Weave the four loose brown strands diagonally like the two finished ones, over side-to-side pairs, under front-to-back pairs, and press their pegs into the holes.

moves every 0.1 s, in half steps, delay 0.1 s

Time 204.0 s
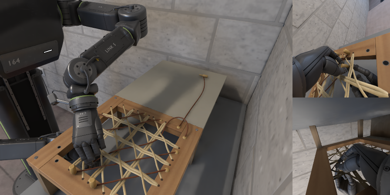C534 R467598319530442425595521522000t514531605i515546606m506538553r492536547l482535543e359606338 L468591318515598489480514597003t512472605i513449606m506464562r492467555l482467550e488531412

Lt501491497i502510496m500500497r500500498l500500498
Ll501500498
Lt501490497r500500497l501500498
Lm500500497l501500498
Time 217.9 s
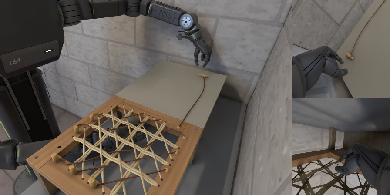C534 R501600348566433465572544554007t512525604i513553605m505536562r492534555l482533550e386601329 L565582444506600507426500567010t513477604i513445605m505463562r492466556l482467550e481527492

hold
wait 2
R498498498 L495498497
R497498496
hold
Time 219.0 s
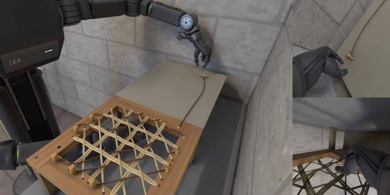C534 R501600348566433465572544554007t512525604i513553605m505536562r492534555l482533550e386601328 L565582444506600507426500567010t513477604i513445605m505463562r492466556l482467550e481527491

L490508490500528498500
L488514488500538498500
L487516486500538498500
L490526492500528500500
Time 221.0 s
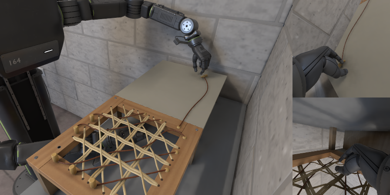C534 R501600348566433465572544553007t512525604i513553605m505536562r492534555l482533550e386601328 L563586436509599505444500583010t513477604i513445605m505463562r492466556l482467550e483529488

hold
L514494497
hold
R496498501
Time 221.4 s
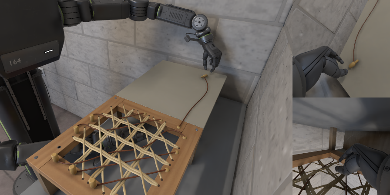C534 R501600348566433465572544554007t512525604i513553605m505536562r492534555l482533550e386601328 L573583435508600505444500583010t513477604i513445605m505463562r492466556l482467550e489529479

hold
L493504493500502500500
L481516487500508500500
L475526484
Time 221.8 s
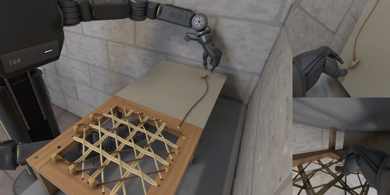C534 R501600348566433465572544553007t512525604i513553605m505536562r492534555l482533550e386601328 L573583435509599505444500583010t513477604i513445605m505463562r492466556l482467550e489529479

L480532489502506500500
L489530496
L496522499
L498514498
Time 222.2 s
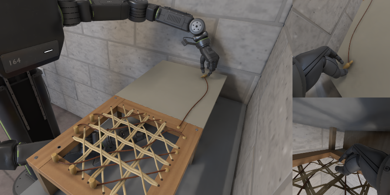C534 R501600348566433465572544553007t512525604i513553605m505536562r492534555l482533550e386601328 L570588434509599506447500585010t513477604i513445605m505463562r492466556l482467550e488531480

hold
hold
hold
Lt500495500i500504500
hold
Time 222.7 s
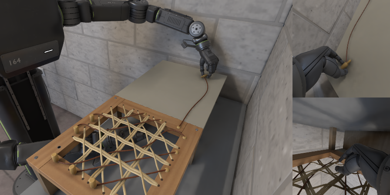C534 R501600348566433465572544554007t512525604i513553605m505536562r492534555l482533550e386601328 L570590434509599506447500585010t513477604i513445605m505463562r492466556l482467550e488532480

Li500504500
Lt500496500i501504500
Lt500501500
Lt500496499i500504499r500500499
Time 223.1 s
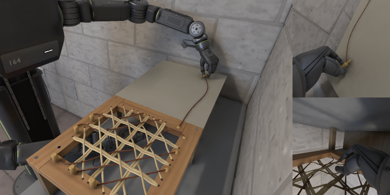C534 R501600348566433465572544553007t512525604i513553605m505536562r492534555l482533550e386601328 L570590434509599506447500585004t513473605i513449605m505463562r492466556l482467550e488532480

Lt501491497i501508497m500500498r500500497l501500498
Lm500500497
Lt501490497i501508497
Lm500500497r500500498l500500498
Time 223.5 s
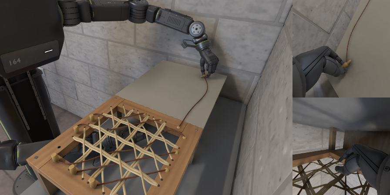C534 R501600348566433465572544553007t512525604i513553605m505536562r492534555l482533550e386601328 L570590434509599506447500585002t513472604i513450605m505463560r492466553l482467548e488532480

Lr500500498
Lm500500497r500500498l500500498
hold
Lm500500497r500500498l500499498
L496496501
L496488499
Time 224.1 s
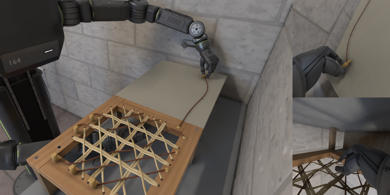C534 R501600348566433465572544553007t512525604i513553605m505536562r492534555l482533550e386601328 L570590434509599506447500585002t513472604i513451605m505463555r492466550l482466545e488532480

L493474497m500500498r500499498l500499498e500486502
Re501500504 L490448490500502498500e497474507
L482426479499504496500e492464512
L471418463501508494500
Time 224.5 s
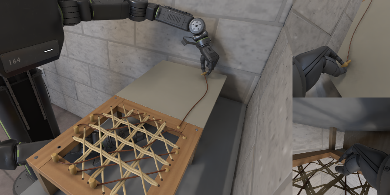C534 R501600348566433465572544553007t512525604i513553605m505536562r492534555l482533550e386601328 L569585433509599506448500585002t513472604i513451605m505463553r492466548l482465543e488530480

L459424444502510491500m500499499r499499499
L443448421504514487500
L429472401505518483500
L418488387505522481500e500482498
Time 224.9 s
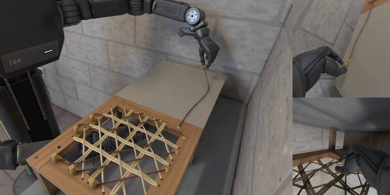C534 R501600348566433465572544553007t512525604i513553605m505536562r492534555l482533550e385602329 L563574423515599507453501588003t513472604i513451605m506462552r491465547l482465543e486524483

L413496382504524479500e504482489
L411498378504524479500e510482478
L411500378504524479500e514482467
L411500380505524481500e518480456
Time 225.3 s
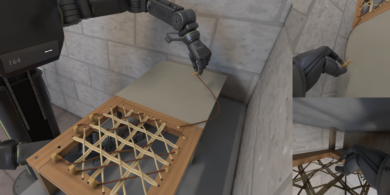C534 R501600348566433465572544553007t512525604i513553605m505536562r492534555l482533550e385601329 L550573404528596507465503594003t513472604i513451605m506462552r491465547l482465543e486521482

L411498380505524481500
L411498380505522481500
L413500380504522479500
L413500380504524479500
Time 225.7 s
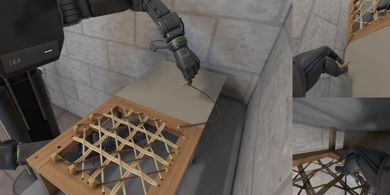C534 R501600348566433465572544553007t512525604i513553605m505536562r492534555l482533550e385601329 L537573384540592506478504597003t513472604i513451605m506462552r491465547l482465543e489518475

L413500380504524479500e524494408
L413498380504524479500e520492401
L413502382504522479500e516492399
L421514392505520481500
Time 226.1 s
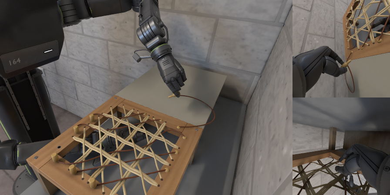C534 R501600348566433465572544553007t512525604i513553605m505536562r492534555l482533550e385601329 L523573365551586502491502600003t513472604i513450605m506462552r491465547l482465543e493517461

L430528407503518483500
L443546423502516487500
L452558440502512489500
L466554461501508494500
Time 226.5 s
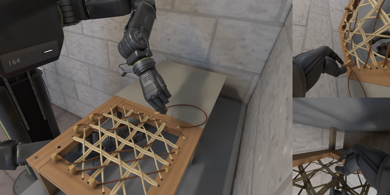C534 R501600348566433465572543554007t512525604i513553605m505536562r492534555l482533550e385601329 L513578349559581499501500600003t513472604i513450605m506462552r491465547l482465543e495519445

L476544482
L485534495500502498500
L488528500
L490520502
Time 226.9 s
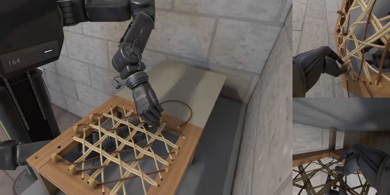C534 R501600348566433465572543554007t512525604i513553605m505536562r492534555l482533550e385601329 L509586345560580498504500600003t513472604i513450605m506462552r491465547l482465543e496524439

L492510501
L490506502
L486506501
L484508501
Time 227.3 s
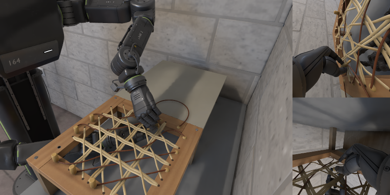C534 R501600348566433465572544554007t512525604i513553605m505536562r492534555l482533550e385601329 L508588346560580498504500600003t513472604i513450605m506462552r491465547l482465543e496527439

L482506501500500502500
L486496501500500512500e499490496
L488486500500500522500e498476502
L490480502501500530500
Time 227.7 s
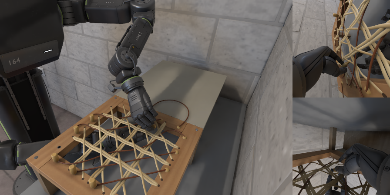C534 R501600348566433465572544553007t512525604i513553605m505536562r492534555l482533550e385601329 L505589346558582498504500600003t513472604i513450605m506462552r491465547l482465543e496527439

L490480502502500534500
L490480502501500536500
L490482500501500536500
L488484500501500538500
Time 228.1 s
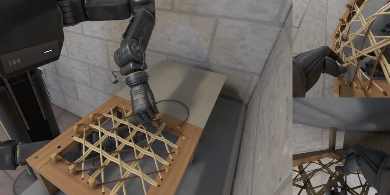C534 R501600348566433465572543554007t512525604i513553605m505536562r492534555l482533550e385601329 L504586346541591499504500600003t513472604i513450605m506462552r491465547l482465543e495522440

L490486500501500536500
L502490500
L514494499
L514498499499500504500
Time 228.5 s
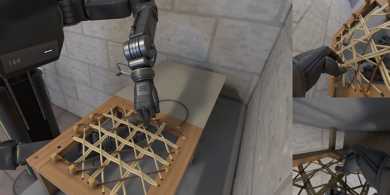C534 R501600348566433465572544554007t512525604i513553605m505536562r492534555l482533550e385601329 L502585346524597499504500600003t513472604i513451605m506462552r491465547l482465543e495521441

L508500501
hold
hold
L498498500
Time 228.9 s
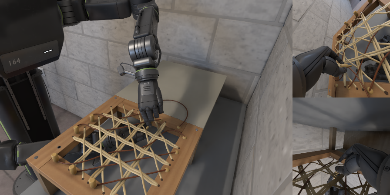C534 R501600348566433465572544554007t512525604i513553605m505536562r492534555l482533550e385601329 L504585346523597499504501600003t513472604i513451605m506462552r491465547l482465543e495521441

hold
hold
hold
hold
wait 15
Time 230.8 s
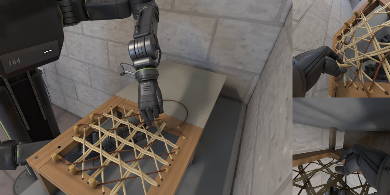C534 R501600348566433465572544554007t512525604i513553605m505536562r492534555l482533550e385601329 L504585346523597499504501600003t513472604i513451605m506462552r491465547l482465543e495521441

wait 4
Lt502491498r500499500
hold
hold
hold
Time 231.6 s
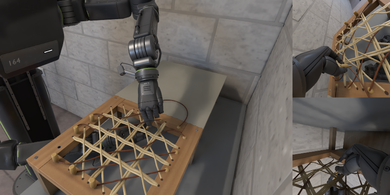C534 R501600348566433465572543554007t512525604i513553605m505536562r492534555l482533550e385601329 L504585346523597499504501600003t514472605i513451605m506462552r491464547l482465543e495521441

hold
hold
hold
hold
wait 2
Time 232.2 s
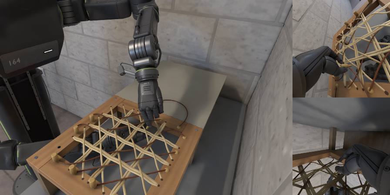C534 R501600348566433465572544554007t512525604i513553605m505536562r492534555l482533550e385601329 L504585346523597499504501600003t514472605i513451605m506462552r491464547l482465543e495521441

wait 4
Lt499491497
hold
hold
hold
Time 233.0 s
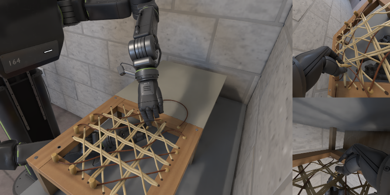C534 R501600348566433465572544554007t512525604i513553605m505536562r492534555l482533550e385601329 L504585346523597499504501600003t513471605i513450605m506462552r491464547l482465543e495521441

R498496500504500497500 L498502502496486501500
R498494500505498495500 L498504502490474500500
L499506504484464501500
L499506504482460499500e503518514
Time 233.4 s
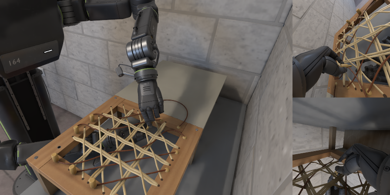C534 R501600348565433464573541555007t512525604i513553605m505536562r492534555l482533550e386601329 L504585346523597498496503600003t513471604i513450605m506462552r491464547l482465543e495522442

L501506504482458499500
L501506504482458499500
L500508502482458499500
L500506502482458499500t501491497
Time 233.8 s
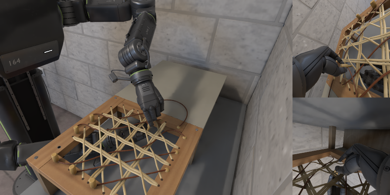C534 R501600348565433464573541555007t512525604i513553605m505536562r492534555l482533550e386601328 L505586346524597493473513595003t513471604i513450605m506462552r491464547l482465543e496526444

R498498500 L501506504480460500500
L499506504480460500500
L499506504480460500500
L498508502482460499500
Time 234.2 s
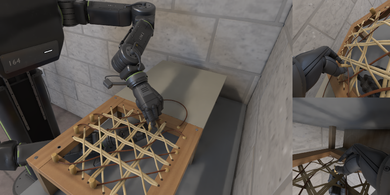C534 R501600348565433464573541555007t512525604i513553605m505536562r492534555l482533550e386601328 L505588347526596489452523584002t513471604i513450605m506462552r491464547l482465543e496532444

L498510498488472500500
L497514494494484499500e499512484
Le500502488
hold
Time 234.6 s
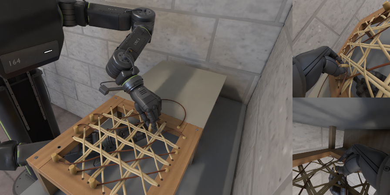C534 R501600348565433464573541555007t512525604i513553605m505536562r492534555l482533550e386601328 L505590346528595486439529574002t513471604i513450605m506462552r491464547l482465543e496538443

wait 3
L498500500
hold
L498502502
hold
hold
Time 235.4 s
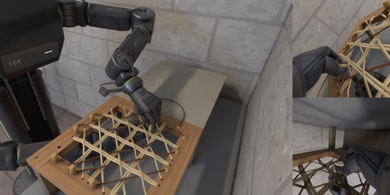C534 R501600348565433464573541555007t512525604i513553605m505536562r492534555l482533550e386602328 L505590346528595486439529574002t513471604i513450605m506462552r491464547l482465543e496537442

hold
hold
hold
hold
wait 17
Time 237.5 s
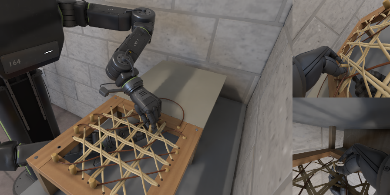C534 R501600348565433464573541555007t512525604i513553605m505536562r492534555l482533550e386602328 L505590346528595486439529574002t513471604i513450605m506462552r491464547l482465543e496538442

hold
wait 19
R505494495502500498500
R511490492501500496500
R514488487501500494500
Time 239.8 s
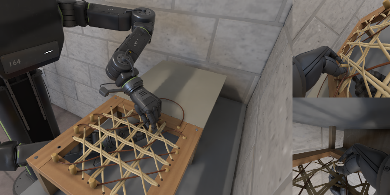C534 R501599348565433464573541555007t512525604i513553605m505536562r492534555l482533550e386602328 L505590346528595486439529574002t513471604i513450605m506462552r491464547l482465543e496538442

R512490488
R508492490
R503496495500500498500
hold
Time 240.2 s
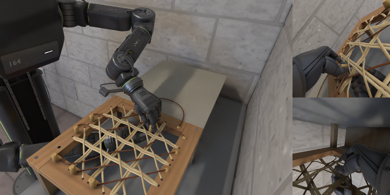C534 R503598346563431464574538555007t512525604i513553605m505536562r492534555l482533550e389600327 L505591346528595486439529574002t513471604i513450605m506462552r491464547l482465543e496538442

R498498500
hold
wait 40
R502498500
R504498497t500502500i499498500
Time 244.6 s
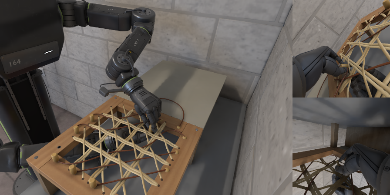C534 R503598345562431464574538555007t512525604i513553605m505536562r492534555l482533550e389600327 L505590346528595486439529574002t513471604i513450605m506462552r491464547l482465543e496538442

Rt500504500i500496500
Rt500504500i500496500
Rt500504500i500495500
Rt500504500i500496500
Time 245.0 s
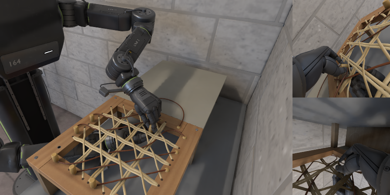C534 R504598345562431464574538555002t512528604i513550605m505536562r492534555l482533550e390600327 L505591346528595486439529574002t513471604i513450605m506462552r491464547l482465543e496538442

Rt500504500i500495500
Rt500504500i501495500
Rt501503499i501496499
Rt501507497i502492496m501500498r500500498l501500498
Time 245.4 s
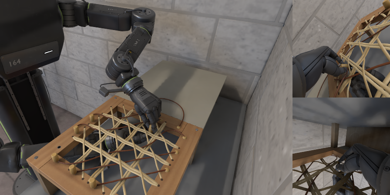C534 R504598345562431464574538555000t512531605i513547606m505536562r492534555l482533550e390600327 L505590346528595486439529574002t513471604i513450605m506462552r491464547l482465543e496538442

Rt501508497i501491496m501500497
Rt501510497i501491497r500500497
Ri501491497m500500497l501500498
Rm500500497r500500498
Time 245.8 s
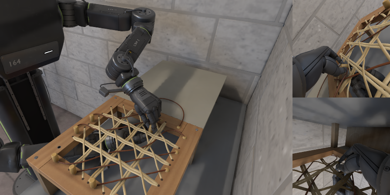C534 R504598345562431464574538555000t513531604i514546605m506536560r492534553l482533548e390600327 L505591346528595486439529574002t513471604i513450605m506462552r491464547l482465543e496538442

Rr500500498l500500498
Rm500500497r500500498l500500498
hold
Rm500500497r500500498l500500498
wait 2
